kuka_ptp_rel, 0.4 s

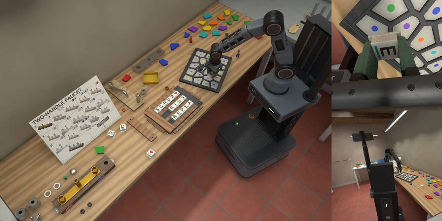R joints 39 21 117 0 42 -49, 370 -250 97, 0 0 -100, 18 -98 0, 33. Torso joints 516. Base. Camera 1183 682 1419, -26 -51 -82, -88 47 -1

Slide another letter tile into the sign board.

PTP_REL {A1 -9.15, A2 12.26, A3 -19.95, A4 -0.16, A5 7.71, A6 4.60}
GRIP(22.0)
